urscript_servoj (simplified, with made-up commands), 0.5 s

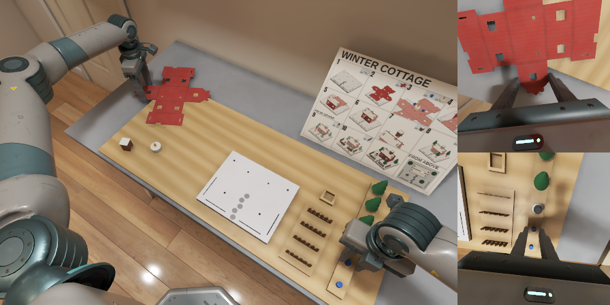R joints 96 39 -102 122 -91 80 -106, 502 -157 57, 1 0 -100, 15 -99 0, 29. L joints 92 72 -104 62 96 -80 -63, 553 733 25, 0 0 -100, -79 -62 0, 77. Torso joints 629. Base. Camera 212 -34 759, 39 38 -84, 67 -74 -2
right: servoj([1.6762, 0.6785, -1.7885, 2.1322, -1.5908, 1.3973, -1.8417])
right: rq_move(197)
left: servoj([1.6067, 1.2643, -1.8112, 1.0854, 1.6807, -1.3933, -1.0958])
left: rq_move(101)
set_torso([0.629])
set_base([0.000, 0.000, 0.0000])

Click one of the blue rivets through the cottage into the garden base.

right: servoj([1.6718, 0.6784, -1.7911, 2.1319, -1.5966, 1.3943, -1.8410])
left: servoj([1.6671, 1.3644, -1.7915, 1.4179, 1.6110, -1.4469, -0.6068])
left: rq_move(113)
set_torso([0.632])
set_base([0.000, 0.000, 0.0001])
